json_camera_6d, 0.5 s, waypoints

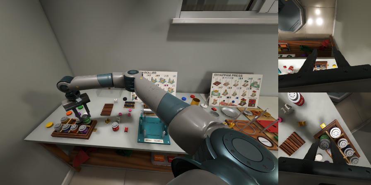R -366 168 628, 0 81 59, -76 38 -53, 43. L -552 285 186, -3 63 78, -99 5 -9, 58. Base. Head -36 36. Camera 610, 0 -81 -59
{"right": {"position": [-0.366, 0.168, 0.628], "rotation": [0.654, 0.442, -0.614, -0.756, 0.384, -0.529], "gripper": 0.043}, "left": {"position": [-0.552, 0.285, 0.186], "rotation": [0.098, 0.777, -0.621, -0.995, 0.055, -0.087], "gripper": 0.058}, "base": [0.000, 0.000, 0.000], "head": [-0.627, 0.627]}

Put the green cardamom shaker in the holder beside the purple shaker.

{"right": {"position": [-0.367, 0.199, 0.651], "rotation": [0.654, 0.443, -0.613, -0.756, 0.384, -0.529], "gripper": 0.033}, "left": {"position": [-0.552, 0.285, 0.186], "rotation": [0.097, 0.778, -0.621, -0.995, 0.055, -0.088], "gripper": 0.058}, "base": [0.000, 0.000, 0.000], "head": [-0.624, 0.627]}
